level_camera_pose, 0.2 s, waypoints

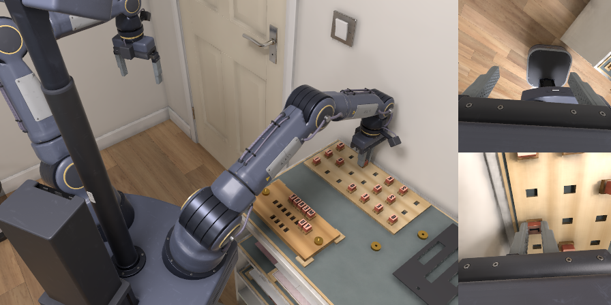R 380 944 944, 0 100 0, -81 0 -58, 19. L -293 652 1040, 0 100 0, 91 0 -41, 110. Base. Camera 984, -4 68 73, 100 5 0
R595736486500600500419500442019 L427663510500600500591500459110 B500500500

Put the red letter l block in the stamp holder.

R595731486500600500419500442000
